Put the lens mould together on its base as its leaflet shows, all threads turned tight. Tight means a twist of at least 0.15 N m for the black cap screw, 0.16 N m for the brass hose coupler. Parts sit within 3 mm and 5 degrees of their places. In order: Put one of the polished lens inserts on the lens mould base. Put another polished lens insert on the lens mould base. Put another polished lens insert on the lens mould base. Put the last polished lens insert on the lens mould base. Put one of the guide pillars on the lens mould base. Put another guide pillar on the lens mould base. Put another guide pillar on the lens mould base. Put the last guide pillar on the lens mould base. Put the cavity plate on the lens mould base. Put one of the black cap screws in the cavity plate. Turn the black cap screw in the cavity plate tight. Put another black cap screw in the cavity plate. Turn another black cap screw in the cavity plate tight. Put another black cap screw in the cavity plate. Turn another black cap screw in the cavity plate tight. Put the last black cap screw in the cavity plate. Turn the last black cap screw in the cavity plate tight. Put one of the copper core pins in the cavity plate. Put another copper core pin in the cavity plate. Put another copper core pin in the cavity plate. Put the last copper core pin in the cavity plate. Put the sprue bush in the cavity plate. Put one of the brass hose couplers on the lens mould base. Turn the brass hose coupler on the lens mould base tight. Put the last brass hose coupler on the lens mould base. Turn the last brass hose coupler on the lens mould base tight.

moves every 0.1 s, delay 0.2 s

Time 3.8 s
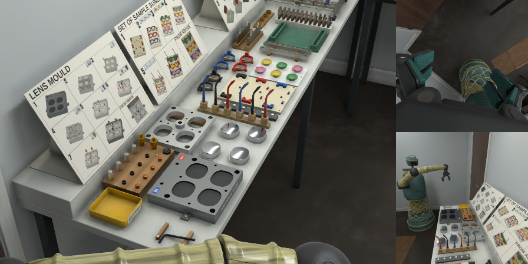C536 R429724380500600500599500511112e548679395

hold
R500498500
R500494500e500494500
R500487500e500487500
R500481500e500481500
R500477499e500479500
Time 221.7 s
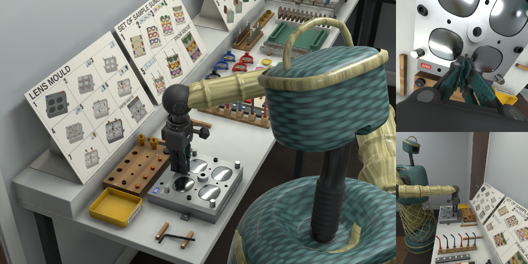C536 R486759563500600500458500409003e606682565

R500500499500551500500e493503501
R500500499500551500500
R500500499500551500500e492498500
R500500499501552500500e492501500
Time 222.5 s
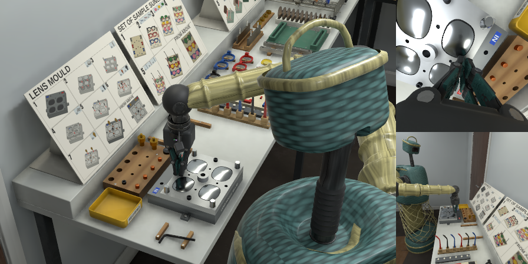C536 R486759563500600500406500535003e606678564

R500500499500551500500e492501500
R500500499500551500500e492500500
R500500499500551500500e491498500
R500500499500552500500e491499500
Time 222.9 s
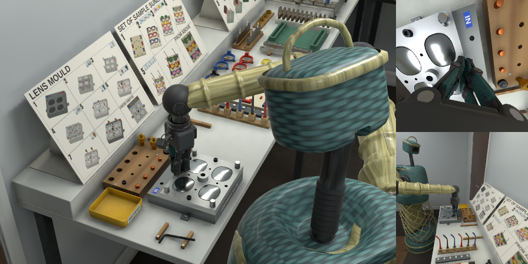C536 R486759563500600500456500590003e606676564

R500500499500552500500e491499500
R500500499500551500500e491499500
R500500499500551500500e491498500
R500500499500551500500e491498500
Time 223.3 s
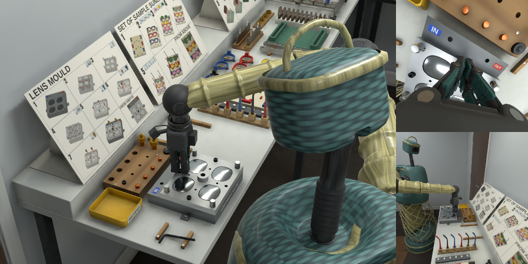C536 R486759563500600500531500595003e605673563

R500500499500551500500e491499500
R500500499500551500500e490499500
R500500499500552500500e490499500
R500500499500552500500e490498500
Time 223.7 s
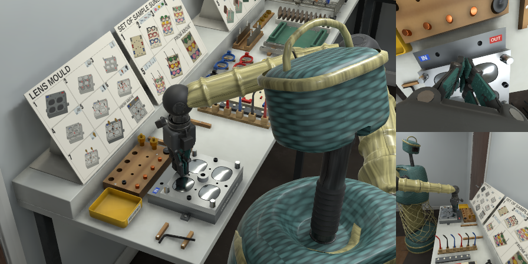C536 R486759563500600500588500547003e604670563

R500500499500551500500e489498500
R500500499500551500500e489496499
R500500499500551500500e489497499
R500500499500545500500
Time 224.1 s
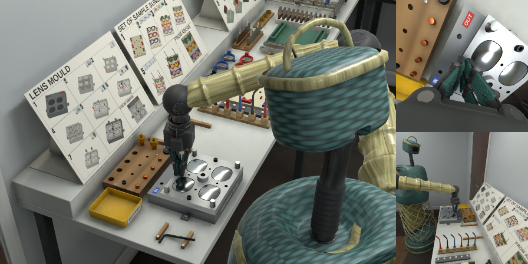C536 R486759563500600500596500473003e603666562

R500500499500526500500
Re492507502
hold
R500500499500500500500
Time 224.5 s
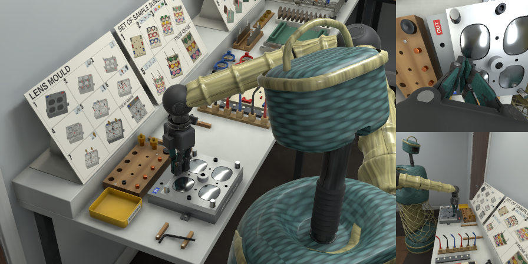C536 R486759563500600500564500423003e602662560

R500500499500500500514
hold
hold
hold
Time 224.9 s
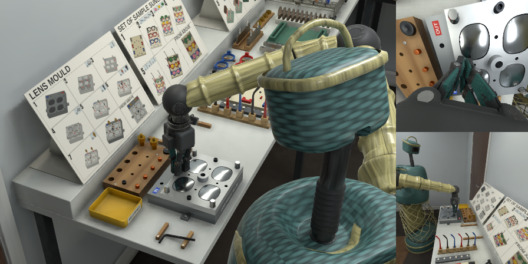C536 R486759563500600500563500422008e602663561

R500500499500494500500
R500500499500475500500e495512504
R500500498500457500500e496516505
R501501499500450500500e496517505
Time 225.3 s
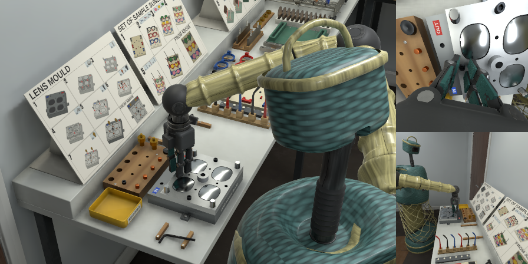C536 R486759563500600500566500424020e602663561

R501501499500449500500e496516504
R500500499500448500500e496515504
R500500498501448500500e495515504
R500501498501449500500
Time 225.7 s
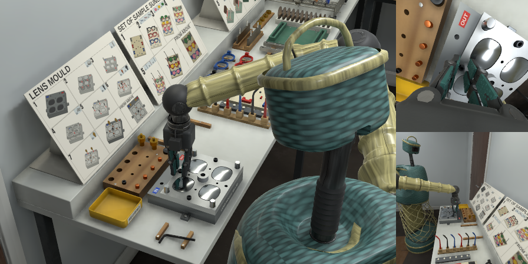C536 R486759563500600500599500484020e603667562

R500501498500449500500e495516504
R500500499500449500500
R501501500500449500500e495515503
R500500499500449500500e495515503
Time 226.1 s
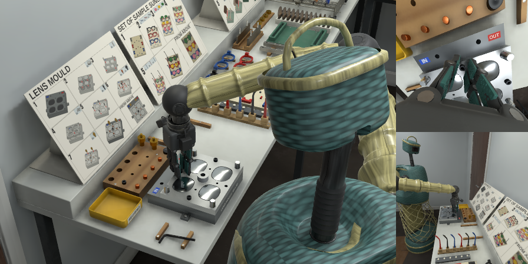C536 R486759563500600500582500557020e604670563

R500500499500449500500
R500500499500449500500e494512503
R500500499500449500500e495514503
R500501499500448500500e494514503
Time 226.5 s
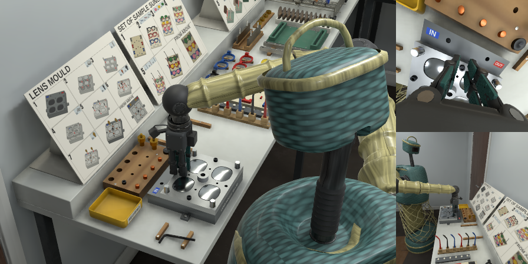C536 R486759563500600500520500598020e605673563

R501501499500448500500
R500500498501449500500e494511502
R500500498501449500500
R500500499500449500500e494512502
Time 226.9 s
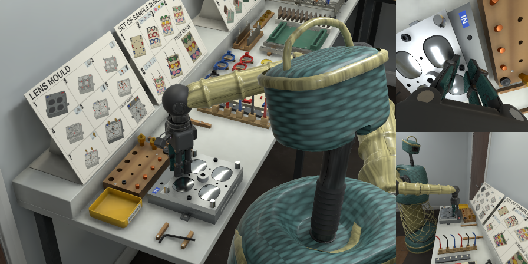C536 R486759563500600500446500584020e605676564

R500500499500449500500e495514503
R501501499500449500500
R500500499500449500500e494511502
R500500499500449500500
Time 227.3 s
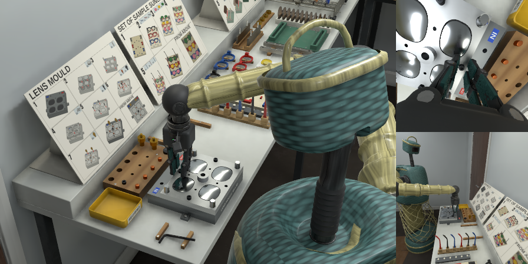C536 R486759563500600500403500523020e606679564

R500501499500448500500e494512502
R500500499500448500500
R500501498500449500500e494511502
R500500498500451500500
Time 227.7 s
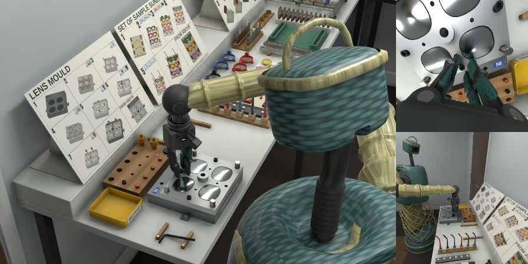C536 R486759563500600500414500449020e606681565

R501501499500468500500
R500500499500488500500e494507501
hold
R500500499500500500480
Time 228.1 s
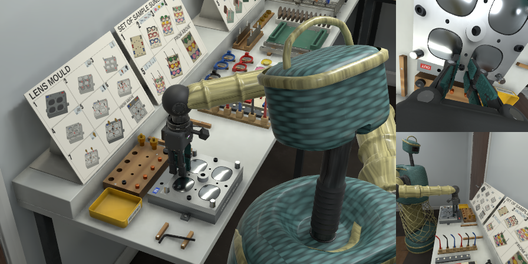C536 R486759563500600500463500407020e606682565

hold
hold
hold
R500500499500503500500
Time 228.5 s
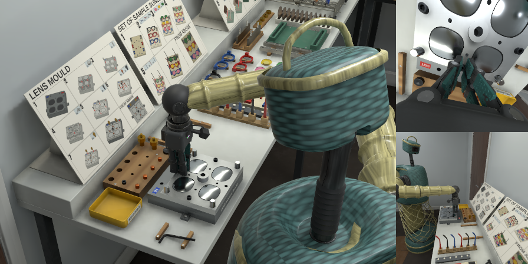C536 R486759563500600500465500406005e607683565

R500500499500520500500e493505501
R500500499501539500500
R500500499501549500500e493500500
R500500499500551500500e493501500
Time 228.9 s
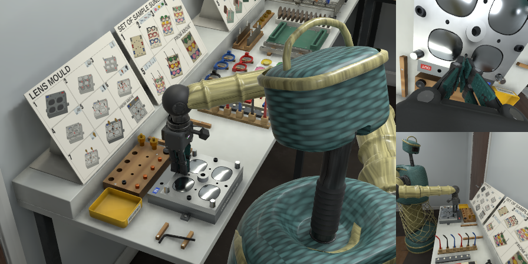C536 R486759563500600500453500412003e606683565

R500500499500551500500e493503501
R500500499501551500500
R500500499501551500500e492499500
R500500499500551500500e493501500
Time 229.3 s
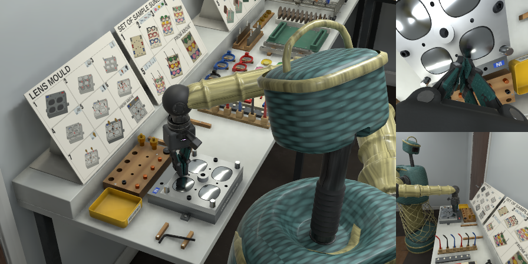C536 R486759563500600500406500467003e606681565

R500500499500552500500e492503501
R500500499500552500500
R500500499500551500500e492498500
R500500499501551500500e492500500
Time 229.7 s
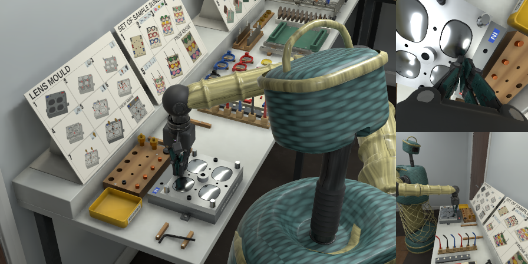C536 R486759563500600500409500542003e606679564

R500500499501551500500e492500500
R500500499500551500500e491499500
R500500499500552500500e492501501
R500500499500552500500
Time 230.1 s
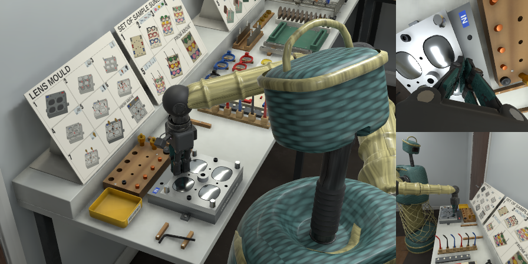C536 R486759563500600500463500593003e605676564

R500500499500551500500e491498500
R500500499500551500500e491500500
R500500499500551500500e491500500
R500500499500551500500e491498500
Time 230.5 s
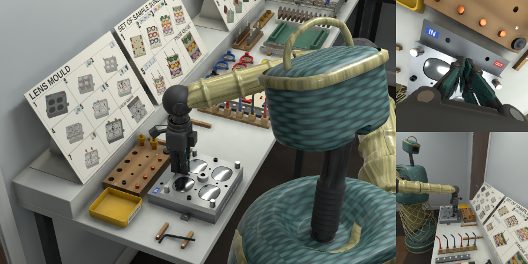C536 R486759563500600500538500592003e605673563

R500500499500552500500e491498500
R500500499500552500500e491498500
R500500499500551500500e490499500
R500500499500551500500
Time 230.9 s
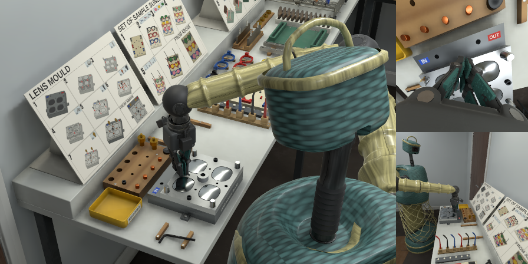C536 R486759563500600500592500540003e604670563

R500500499500552500500e490497499
R500500499501552500500e490497499
R500500499501552500500e490499500
R500500499500539500500
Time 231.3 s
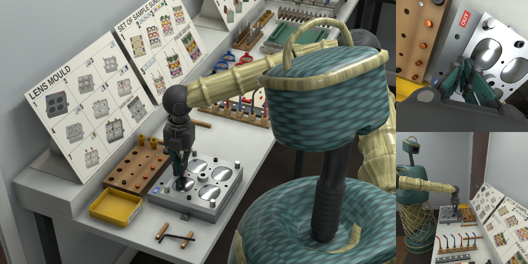C536 R486759563500600500594500465004e603666562

R500500499500519500500
hold
hold
R500500499500502500518
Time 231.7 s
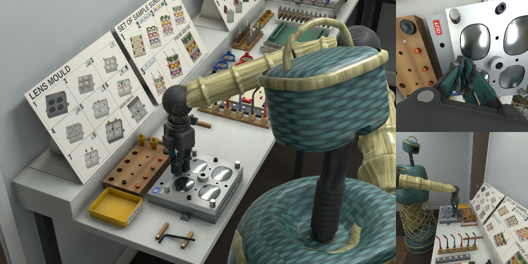C536 R486759563500600500564500423005e602663561

hold
R500499499
hold
R500498499501500500500
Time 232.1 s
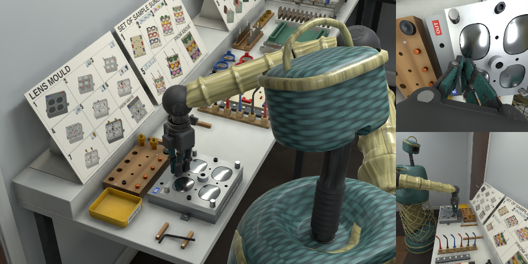C536 R486760563500600500564500423015e602663561

R500497499501495500500
R500496499501492500500
R500491498501494500500
R500488498
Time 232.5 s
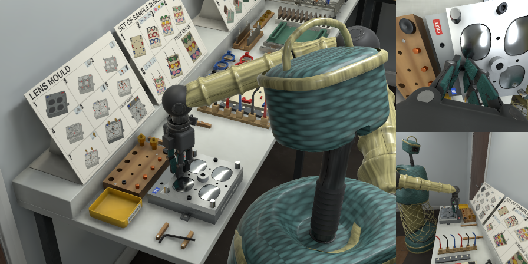C536 R486760563500600499567499425019e602664561

hold
R501499499
hold
hold
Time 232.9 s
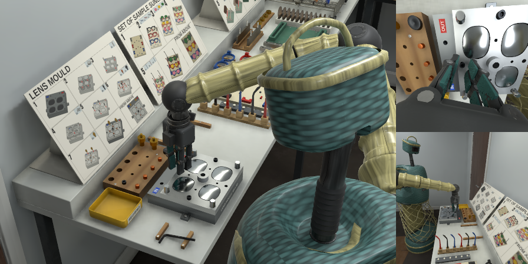C536 R486756563500600500571500429024e602661560

R491497497500488500500e487510503
R481494496500475500500e478513504
R472496495500463500500e469515504
R466498494500455500497e461516503
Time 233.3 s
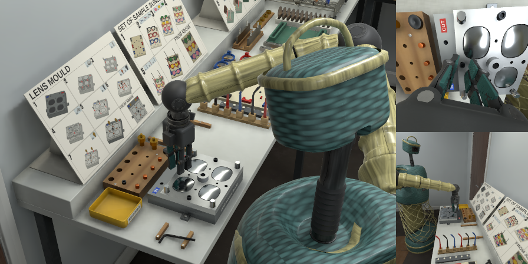C536 R485755563500600500575500434024e601662561

R463501493500451500500e460520503
R462500493500450501500e460521502
R464501493501450500500e460519500
R464500494501450501500e459517498
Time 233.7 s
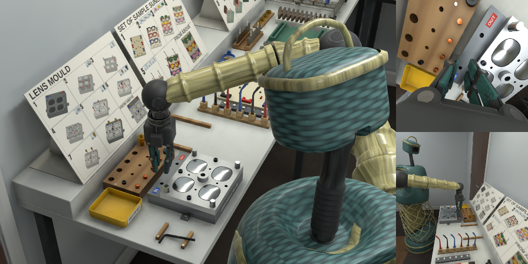C536 R471754561500600500600500491021e589666561

R463501493500450501500e459519497
R465501494500452500500e463522497
R471504495501459500500e467522497
R478509496501468501500
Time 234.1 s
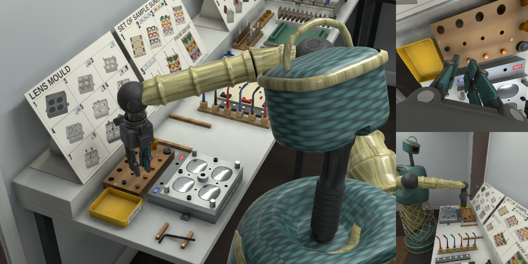C536 R455754558500600500579500561021e574671560

R487515496500481501500
R495519498
R500513499
R501505499
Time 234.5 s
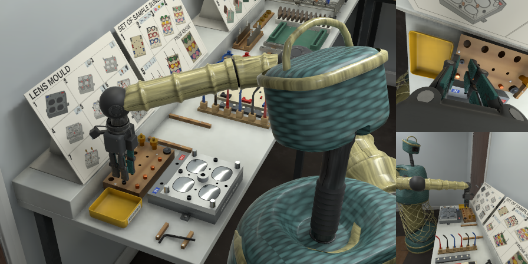C536 R445758557500600500542500591021e564677559

hold
hold
hold
hold
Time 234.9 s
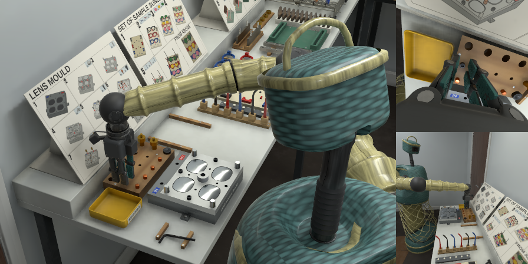C536 R444761556500600500541500591021e564678559

hold
R501507499
R501514500500500500479e494518501
R501511500
R501504500
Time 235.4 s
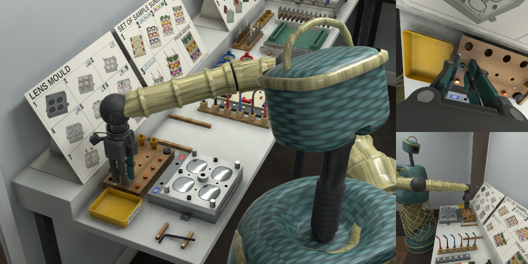C536 R444763557500600500541500591021e564678559

hold
hold
hold
R500489499
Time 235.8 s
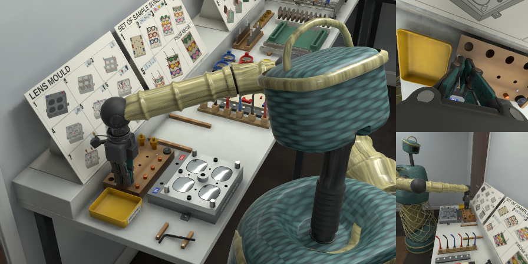C536 R445765557500600500541500591003e564681560

R500476499501498500500
R501466498501485500500e498493498
R503465498500471500500e501498500
R512472498499462500500e507499502
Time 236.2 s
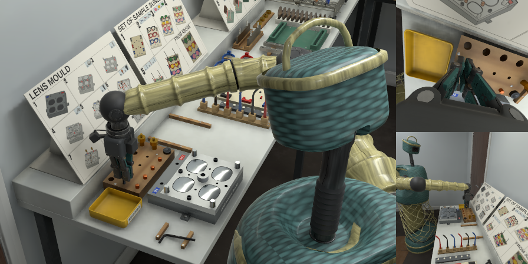C536 R445758557500600501538499593003e564677559

R522481496499457499500e515501504
R532490494500454500500e525507507
R538495494500453500500e531509508
R543499494500452499500e535512508
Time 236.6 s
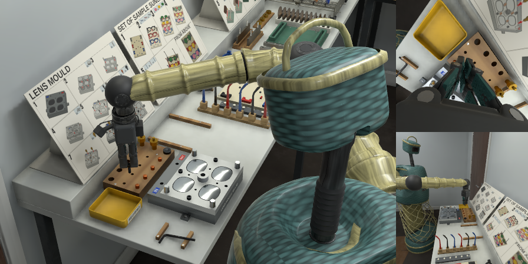C536 R451747556500600500480500598003e571674560

R544500494500452499500e535513507
R543501493499452499500e537513506
R543500493499452499500e535511504
R543501493500452499500e536512503
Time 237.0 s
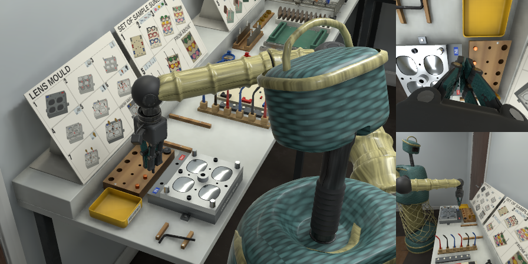C536 R469747554499600501421499561003e588675563

R543500493500453499500e535510501
R543500493499453499500e536511500
R543500494499452499500e536510498
R543500494500452500500e537512497
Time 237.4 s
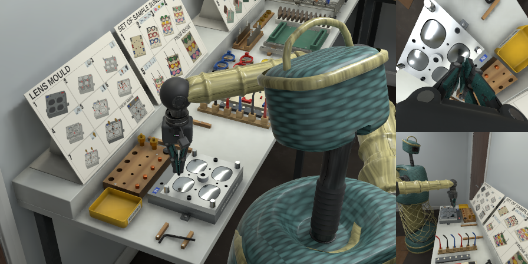C536 R488746551500600501400500494003e606678564

R543500493500452500500e538512496
R542500493500453499500e536511495
R540501494500456499500e533509493
R532503495499463499500e525509494
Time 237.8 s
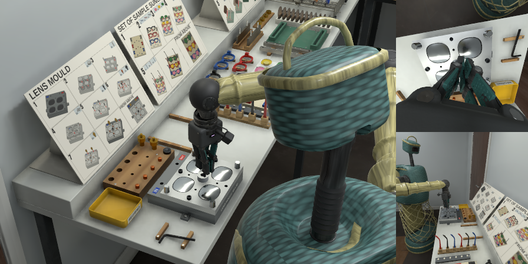C536 R506746549499600501429500430003e625681562

R523506496499473499500e515508496
R512512497500485499500e505510500
R505516498e498511502
R501512498
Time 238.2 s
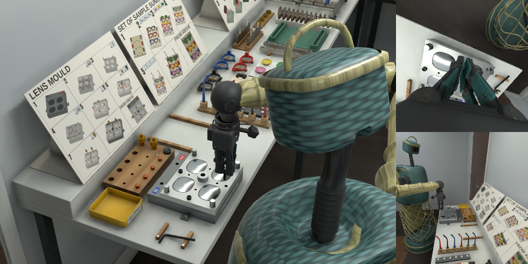C536 R519748547500600500470500405003e639684559

hold
R500499499
hold
hold
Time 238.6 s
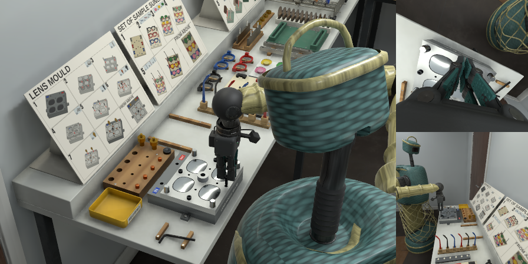C536 R519752547500600500471500404003e640686559

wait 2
R500503499
R500506499
R500507499
R500506499
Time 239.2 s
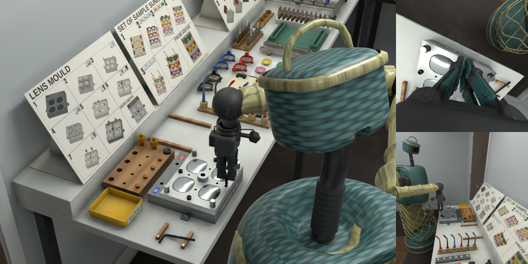C536 R519752547500600500471500404003e640686559

R500504499
hold
hold
hold
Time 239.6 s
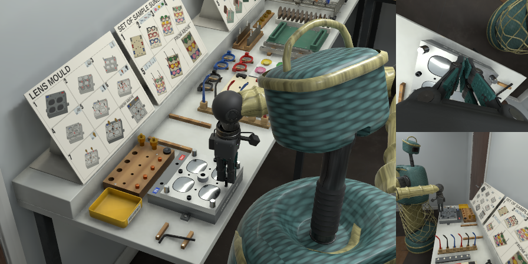C536 R519755547500600500471500404003e640687559

R500505498
R500510499
R500511499
R500508499e495510503
R500504499
